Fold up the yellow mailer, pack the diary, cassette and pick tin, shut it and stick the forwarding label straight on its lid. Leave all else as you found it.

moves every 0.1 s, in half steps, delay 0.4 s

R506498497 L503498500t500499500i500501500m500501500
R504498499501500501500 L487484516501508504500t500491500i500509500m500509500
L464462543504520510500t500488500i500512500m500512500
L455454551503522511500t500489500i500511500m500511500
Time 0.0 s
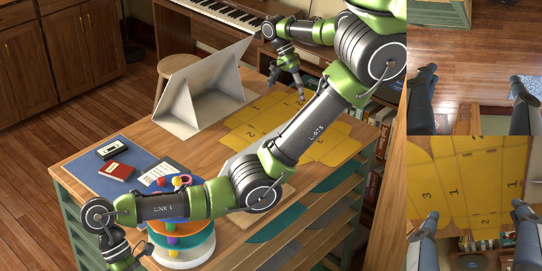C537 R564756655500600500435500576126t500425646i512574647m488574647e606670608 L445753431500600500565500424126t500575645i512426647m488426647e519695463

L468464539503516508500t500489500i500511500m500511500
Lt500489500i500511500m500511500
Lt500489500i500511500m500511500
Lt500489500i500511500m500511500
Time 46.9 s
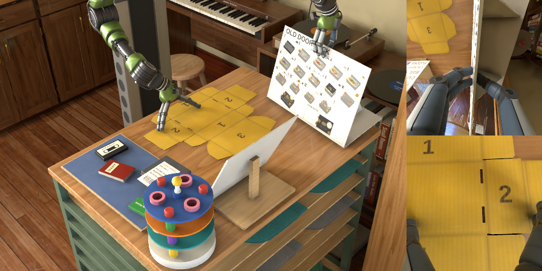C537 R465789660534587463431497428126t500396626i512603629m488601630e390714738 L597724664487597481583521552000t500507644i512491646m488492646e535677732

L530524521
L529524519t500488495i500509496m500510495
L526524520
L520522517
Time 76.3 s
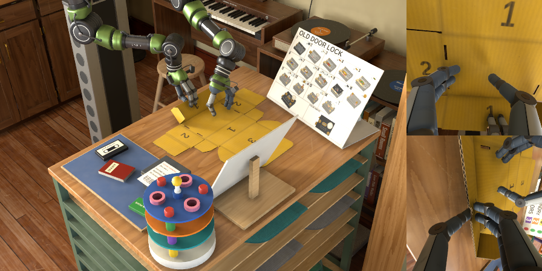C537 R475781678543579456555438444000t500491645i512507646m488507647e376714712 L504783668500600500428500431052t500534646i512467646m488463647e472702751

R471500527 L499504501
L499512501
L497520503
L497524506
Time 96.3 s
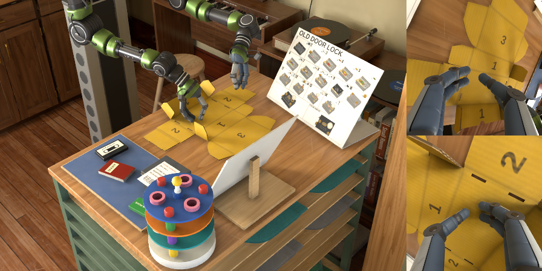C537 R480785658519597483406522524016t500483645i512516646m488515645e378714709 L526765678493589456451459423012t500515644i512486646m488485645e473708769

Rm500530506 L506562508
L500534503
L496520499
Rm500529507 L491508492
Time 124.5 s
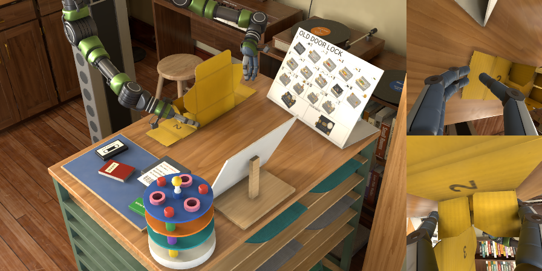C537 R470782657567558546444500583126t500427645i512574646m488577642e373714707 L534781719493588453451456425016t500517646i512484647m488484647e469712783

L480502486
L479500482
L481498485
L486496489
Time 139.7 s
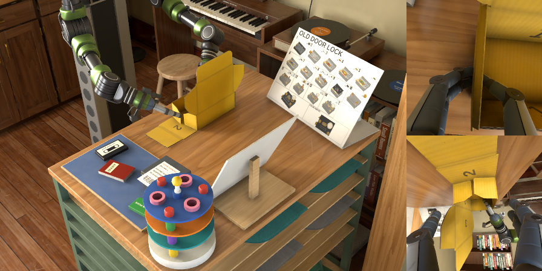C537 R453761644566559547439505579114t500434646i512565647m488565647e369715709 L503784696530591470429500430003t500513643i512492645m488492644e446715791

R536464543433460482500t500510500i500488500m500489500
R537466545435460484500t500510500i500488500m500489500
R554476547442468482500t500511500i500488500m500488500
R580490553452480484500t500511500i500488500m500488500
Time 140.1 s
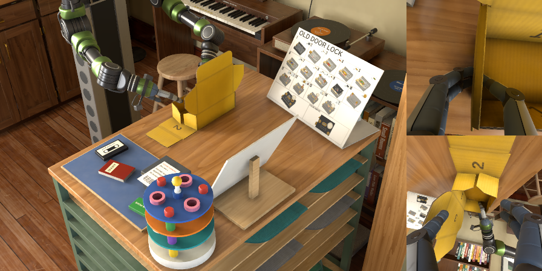C537 R458755650562569538426534558087t500447646i512551647m488552647e367715714 L503784696530591470429500430003t500513643i512492645m488492644e446715791

R601504560462488482500t500512500i500488500m500488500
R611510561466492483500t500512500i500488500m500488500
R615512562469494483500t500513500i500488500m500487500
R615512562469496483500t500512500i500494500m500493500
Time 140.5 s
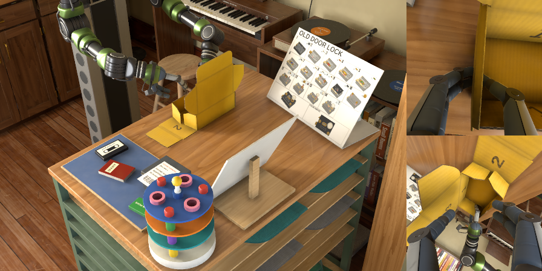C537 R465751656561575525421556526061t500459646i512537647m488538647e365715716 L503784696530591470429500430003t500513643i512492645m488492644e446715791

R615514562467496482500t500507500i500494500m500494500
R615514562469496481500t500503499i500497499m500497499
R615516562470496482500t500506497i500494498m500494498 Lt500483492m500516492
R612520562472496483500t500501500i500499500m500498500
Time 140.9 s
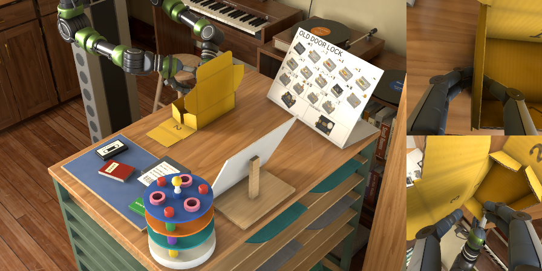C537 R483752666567573514426566511031t500474646i512523647m488523647e367715714 L503784696530591470429500430003t500513643i512492645m488492644e446715791

R603536567477498489500
R588554567t500498501
R560558553
R533548529
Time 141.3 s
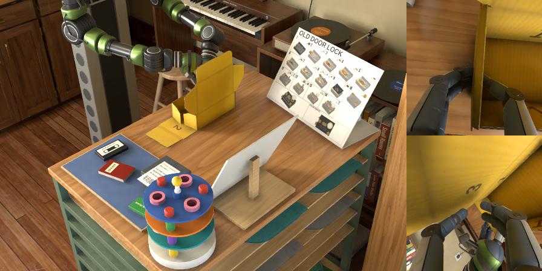C537 R502755675574567503433574497019t500482644i512517646m488518646e374714711 L503784696530591470429500430003t500513643i512492645m488492644e446715791

R510534510499500499500
R496526501
R490524499 L497502500504500496500
R489528497 L497504500510500490500
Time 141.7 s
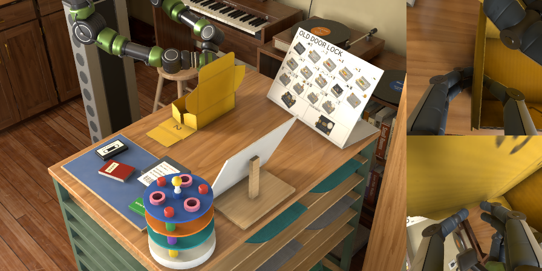C537 R515762685576565499435576490020t500481645i512518647m488518647e384713709 L503784696530591470429500430003t500513643i512493645m488493644e446715791

R490532496m500507502 L496504499514500486500
R489534494m500512503 L496504499517500483500
R491532497i500503501m500516504 L496504499518500481500
R493526499i500506502m500521506 L496504499520500483500i500519490
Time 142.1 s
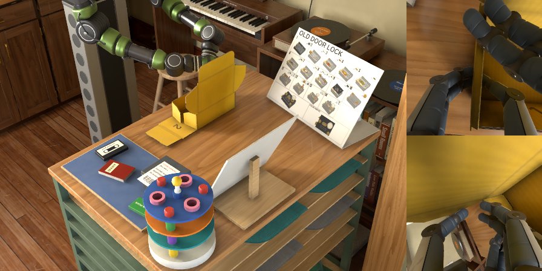C537 R515766685577564499436576490017t500480645i512518647m488511645e384713709 L503784696531590471429501429003t500513643i512492645m488492644e446715791

Ri500507502m500525508 L497504500515500487500
Ri500509503m500529509
Ri500510503m500533509
Ri500510503m500536509
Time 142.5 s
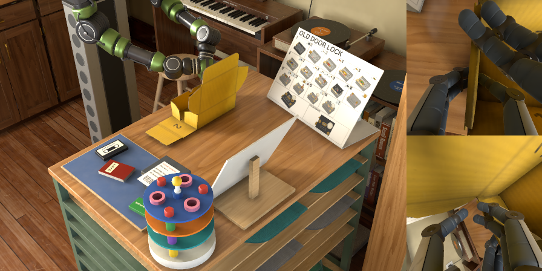C537 R514768685577564499436576490011t500480645i512513645m488503640e385713708 L503784696540589479430514430003t500513643i512492645m488493644e446715790

Ri500511503m500538509
Ri500511503m500541508
Ri500511503m500543507
Ri500511504m500545507
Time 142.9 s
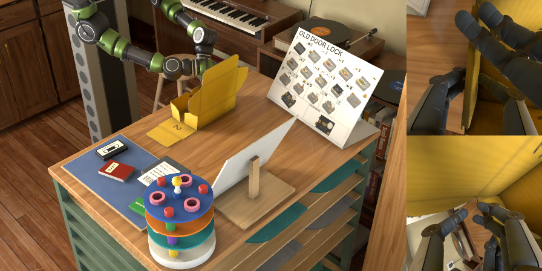C537 R514768684577564500437577491012t500480645i512514645m488504641e385713708 L503785696543589482431519430003t500513643i512492645m488493644e447715790

Rm500546506
Ri500511503m500548505
R493530501i500510503m500549504
R492534500m500551504 L499504501507500496500
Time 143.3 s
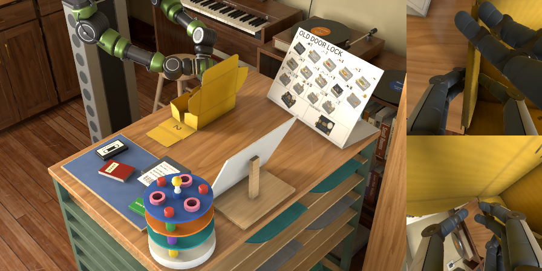C537 R514767685577564499437577491015t500480645i512517646m488507643e385713708 L503785696543588482431520430003t500513643i512492645m488493644e447715790

R490538502m500552503 L499504501510500490500
R489542500m500553502 L497506500513500487500
R489544500 L497506500514502489500i500520489m500515493
L499504501511502491500
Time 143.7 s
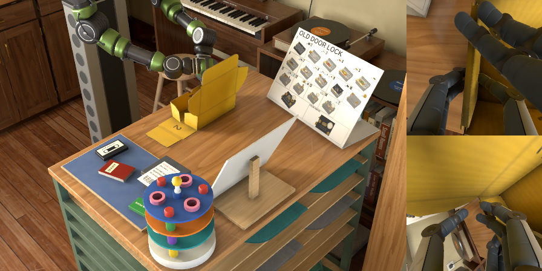C537 R514767685577564499437577490017t500480645i512519646m488510645e385713708 L503785696544588483431521431003t500513643i512492645m488493644e447715790

R489544500
Ri500509503
hold
hold
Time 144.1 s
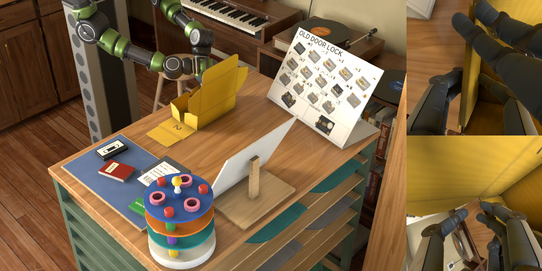C537 R514767684578563499437577490017t500480645i512519646m488510645e385713708 L503785696548587487432527432003t500513643i512491645m488493644e447715789

L499504501
Lt500484493i500519490m500513494
R494516503i500510503 L499504501497502503500t500493497i500509496m500506497
R500482500 L501502501489502511500t500501500i500499500m500499500
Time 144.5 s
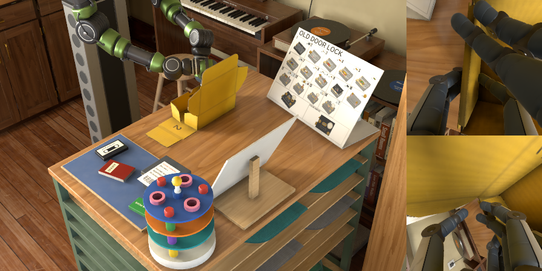C537 R514767684578563500437577491016t500480645i512518646m488510645e385713708 L503785696548587488432528432003t500513643i512491645m488494644e447715789

R490454487 L503500503480504520500t500502500i500499500m500499500
R469438469 L503498503475504526500t500503500i500498500m500498500
R444432448i500495498m500536499 L503496503472504529500t500504500i500497500m500497500
R430432437i500492497m500517499 L503492503471504530500t500511501i500487501m500486501
R417442436499496504500m500473500 L500488503476504524500t500513502i500485501m500484501
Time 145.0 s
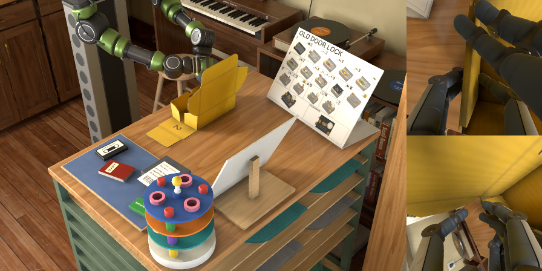C537 R515764684577564500436576490029t500480645i512526649m488526648e384713709 L503785696543589483430521431007t500515643i512490646m488492645e447715790

R406466442500492511500i500496499m500464499 L500484503483504517500t500508502m500486501
R398486447500488517500m500469498 L501464501490504510500
R393496452500486520500m500483498 L501436501492504506500i500497500
R391500452500484523500 L501412501492504506500
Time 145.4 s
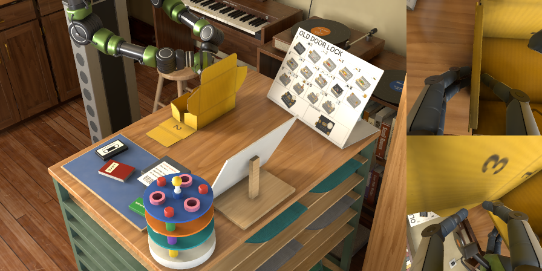C537 R506754675576565499436576490038t500480645i512521647m488551649e375714710 L503784696528591469427499431027t500525644i512480646m488481646e446715791

R389500453500484523500 L499402501493504507500
R389502453500484523500 L499420501493504507500
R392502453500484523500 L499450501
R415502464500486517500
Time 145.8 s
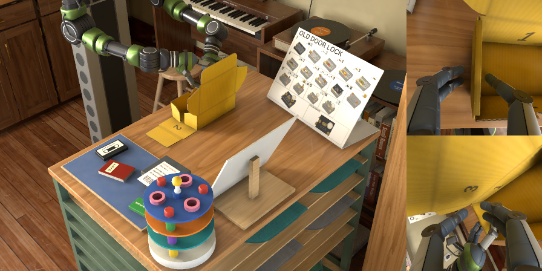C537 R489752667570571505430570485022t500480645i512519647m488520647e369715713 L503776696523590463426492433037t500528645i512473647m488474646e445715792

R447500479500492511500
R476500490
hold
hold
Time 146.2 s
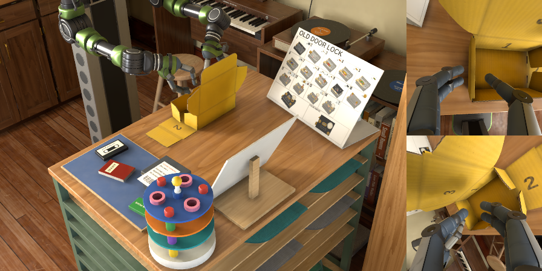C537 R472752660560579510424561479021t500480645i512519647m488519647e367715714 L503766696519590460425487435037t500528645i512473647m488474646e445715792

hold
hold
hold
hold
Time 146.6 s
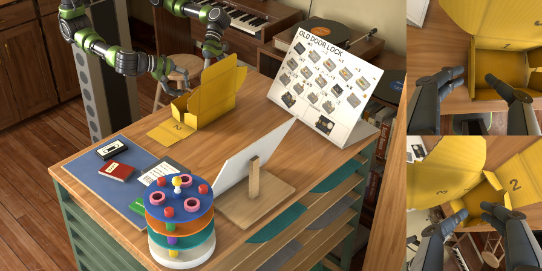C537 R469752658558580511423559477021t500480645i512519647m488519647e367715714 L503766696519590460425487435037t500528645i512473647m488474646e445715792

R497498503
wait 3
R493510501496502513500t500498500i500501500m500501499 L494496486501474507500t500499500i500501500m500501500
R490520502493506527500t500490500i500510500m500510499 L491492472502450516500t500495500i500505500m500504500
R486526500491510535500t500486500i500514500m500514500 L487488459502428524500
R483528500489512540500 L487488456500420525500t500495500i500505500m500504500
R483530500488512541500m500507500 L487488453499418527500t500495500i500505500m500504500
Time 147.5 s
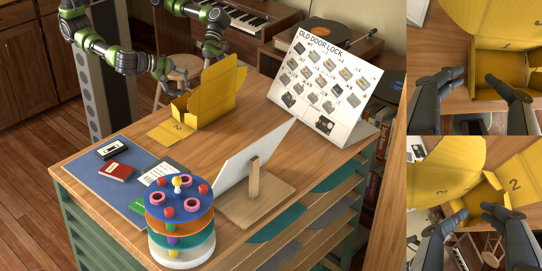C537 R469752659558581511423559477021t500480645i512519647m488519647e367715714 L503766696519590460425487435037t500528645i512473647m488474646e445715792

R483532500488512541500 L487488453499418527500
R484538499488512541500 L485486452499418527500i500502499m500501500
R484544499488512538500 L485492452499420527500t500493498i500505499m500505499
R487552499489510531500 L488520458497430523500t500499500i500501500m500500501
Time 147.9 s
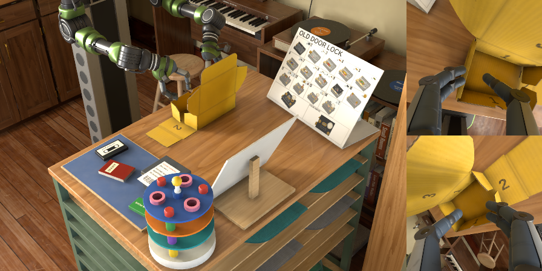C537 R467757658542590505412542479047t500467646i512531647m488531647e367715714 L502764690522593470457482412027t500523645i512478646m488478646e446715792

R492560500492506523500 L491552466497444517500t500496499i500503500m500503500
R494566500 L493590479499464510500t500503501i500498501m500500501
R497570500499502507500 L494610492
R500570500 L494604500
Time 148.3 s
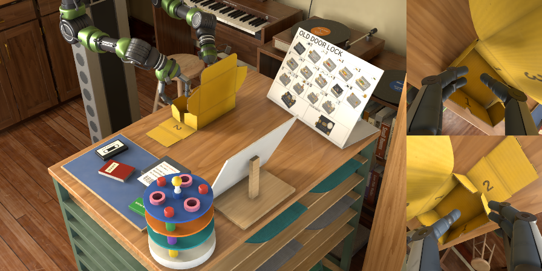C537 R464764658521598496404520483050t500466646i512533647m488533647e369715712 L500763683519596480502479402017t500517645i512483646m488481646e448715787

R503566500500498500500 L496584504
R517546505503482494500 L497560506
R531522511506464489500 L496542507
R541504518508452483500 L496526507
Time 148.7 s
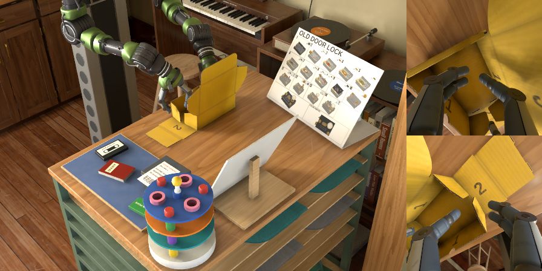C537 R463774657513599493402512485050t500466646i512533647m488533647e370715711 L499777679517597483522479405020t500519645i512482647m488482647e450714783

R544496526510446479500 L497524506m500497502
R541494538510446476500 Lm500494503
R537494550508446474500 Lm500493504
R528496563504446476500 Li500496502m500491505
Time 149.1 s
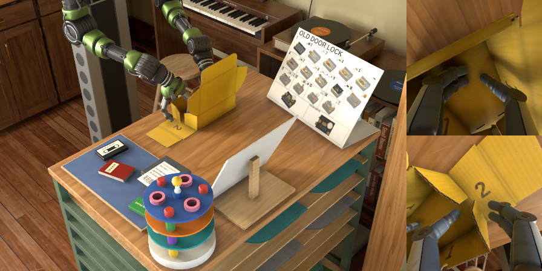C537 R466781659517599497405515474050t500466646i512533647m488533647e374714708 L499785680518597482523479405018t500519645i512482646m488485644e450714782

R518496571501450479500 Li500496502m500490505
R509498556500464486500m500498500 Li500496502m500489506
R505498530501482493500 Li500495502m500488506
R500494489503506503500 Li500495503m500487507
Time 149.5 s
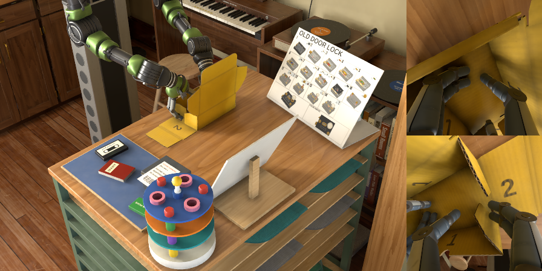C537 R473781665528596508419528449050t500466646i512533647m488534647e378713705 L499786680518597482523479405017t500519645i512484645m488487643e450714782

R497486458504524510500m500498500 L497520503m500487507
R491470441503538514500 Lm500486507
R485454441497540517500 Li500495502m500485507
R483426455496534516500
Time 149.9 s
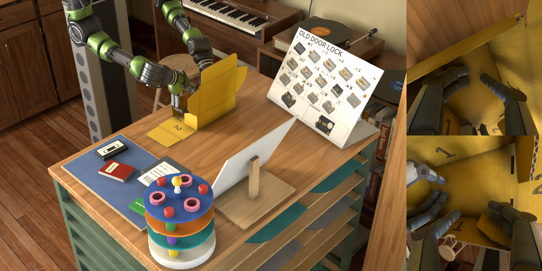C537 R474780673533593513432534435050t500466646i512533647m488534647e378714705 L499786680517597482523479405018t500519645i512483646m488486644e450714782

R486408472496524513500 Lm500484506
R490422485m500501500
R496454493 Lm500483506
Lm500482506
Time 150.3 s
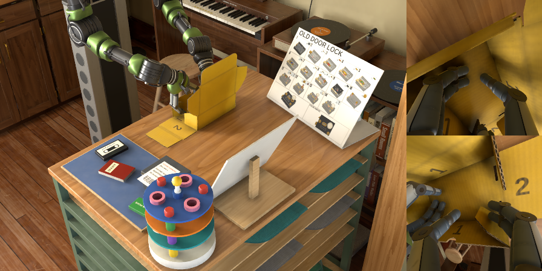C537 R473775665528596509419528448050t500466646i512533647m488533647e377714706 L499785680517597482523479405019t500519645i512482647m488484645e450714782

R500496497500502500500
Li500496501m500481507
Lm500480506
R500500500 Li500496500
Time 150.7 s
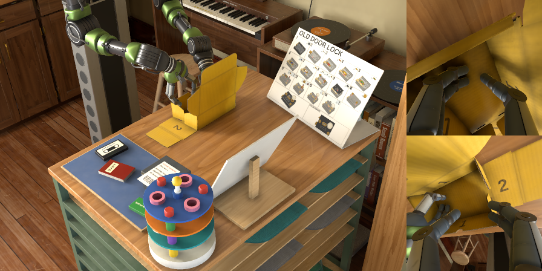C537 R471764662525597505414524455050t500466646i512533647m488533647e376714706 L499785680517597482523478405019t500519645i512482647m488484645e450714782

Lm500479506
R484500482500498497500t500508500i500492500m500492500 Li500497500
R456498451500498492500t500512500i500488500m500488500 Lm500478506
R428498419498496484500t500512500i500488500m500488500 Li500499500
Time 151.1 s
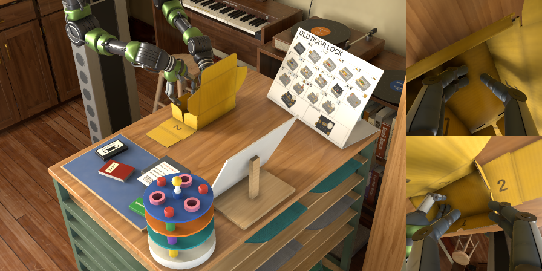C537 R471764662525597505414524455050t500466646i512533647m488533647e376714707 L499785679517597482523478405020t500519645i512480647m488484646e450714782

R413498401500496480500t500508500m500492500 Li500500501m500477506
R408504391498496479500t500507498i500495499m500495499 Li500501500
R411512388498496479500t500503500i500497500m500497500 Lm500476506
R415520386498496479500t500505499i500496499m500496499 Li500501500
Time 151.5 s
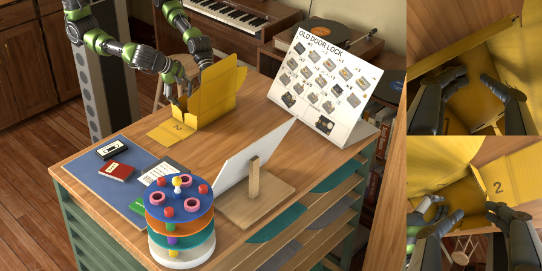C537 R466764656529596505415528454030t500476646i512523647m488523647e374714707 L499785679517597482523478405021t500519645i512479647m488484646e450714782

R419526385498496479500t500513496i500490497m500490497 Li500502500
R434524402500496483500t500501500i500499500m500499500 Lm500475506
R458516437t500506498i500494499m500495499
Rt500494503i500503502m500503502
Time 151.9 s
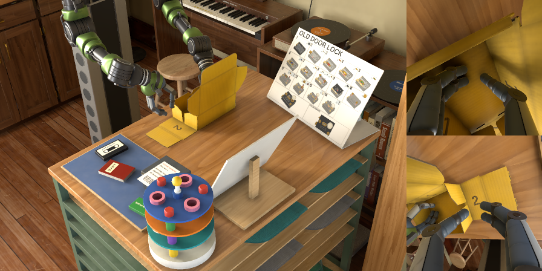C537 R452765639540592505421537452018t500482645i512518646m488518646e373714702 L499785679517597482523478405021t500519645i512479647m488483646e450714782

R494502492t500495502
hold
Lm500475506
hold
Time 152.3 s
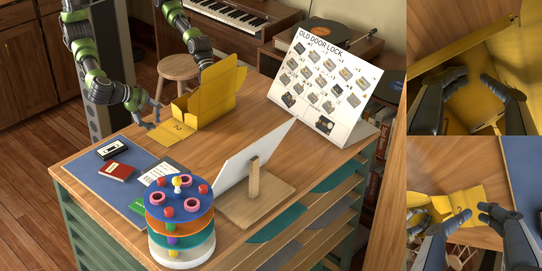C537 R443768627547588506425544451007t500488644i512513645m488513645e374712694 L499785679517597482523478405020t500519645i512481647m488483646e450714782

hold
hold
R503502500
hold
hold
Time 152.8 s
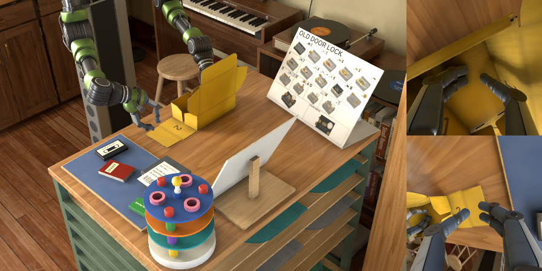C537 R443768626547588506424543451016t500483645i512516647m488516647e374712694 L499785679517597482523478405020t500519645i512481647m488483646e450714782

R501500499 Lm500474506
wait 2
R500526500
R501552501
R501576501
R501580501
R500566500
R500546500
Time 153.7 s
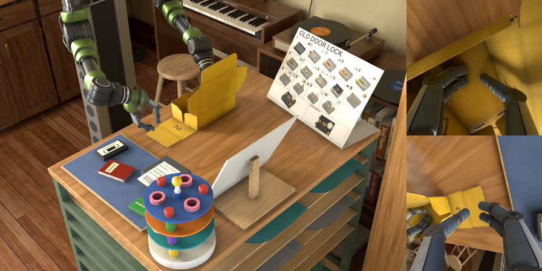C537 R443770626547588506424543451016t500483645i512516647m488516647e374712693 L499785679517597482523478405020t500519645i512481647m488483646e450714782

R501528501 Lm500473506
R504518504
R510510510
R514504514
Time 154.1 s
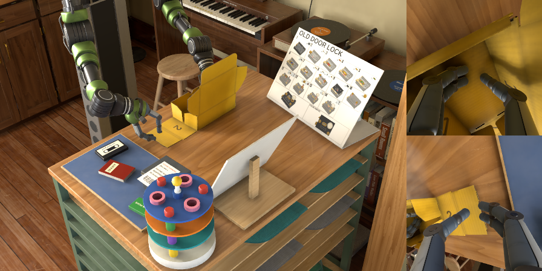C537 R443781626547588506425543451016t500483645i512516647m488516647e376711690 L499785679517597482523478405020t500519645i512481647m488482646e450714782

R519502518
R519500518
R514498514
R509498511500502500500m500496499
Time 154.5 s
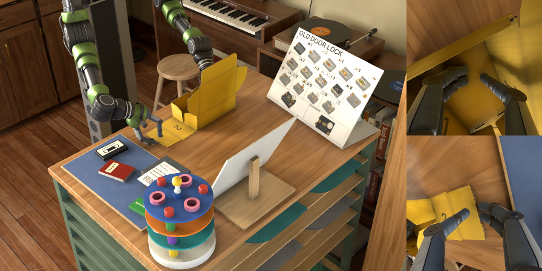C537 R444784627547588506424543451016t500483645i512516647m488516647e376711690 L499785679517597482523478405020t500519645i512481647m488482646e450714782

R506494508m500493499
R506486508m500491498
R507476510499502501500m500489497
R510468513494502506500m500487496
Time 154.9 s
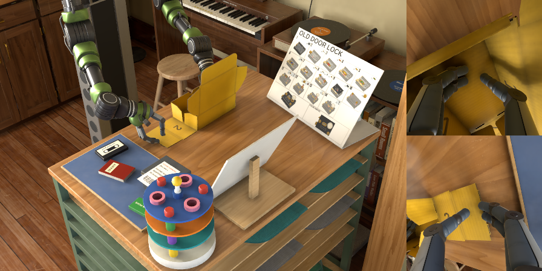C537 R446784629546588506424543451019t500483645i512516647m488522648e376711691 L499785679517597482523478405020t500519645i512481647m488482646e450714782

R516464518486506514500m500485496
R521460524479510521500m500483495
R527460529473514527500m500481494
R533462535471516530500m500479494
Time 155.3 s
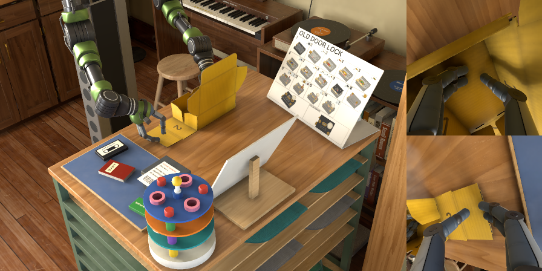C537 R447781629546589504423542451020t500483645i512516647m488524649e375712694 L499785679517597482523478405020t500519645i512481647m488482646e450714782

R537468539472516529500m500478493
R537472536476514524500m500477492
R514476517492506509500m500475491 L496526510501498501500
R487486490510498490500m500476492
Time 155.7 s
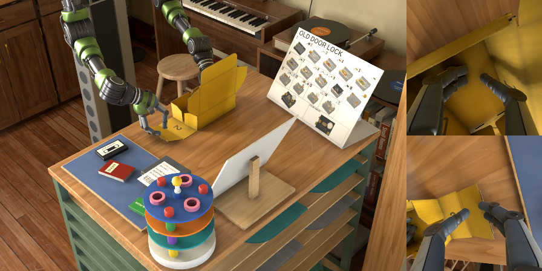C537 R449775631534594491417526451020t500483645i512516647m488524649e373714703 L499785679517597482523478405020t500519645i512481647m488482646e450714782

R460526461524490476500m500481493
R444562443532486467500m500504502 Lm500472506
R450580448535484464500m500513506
R466578466534486466500m500515506
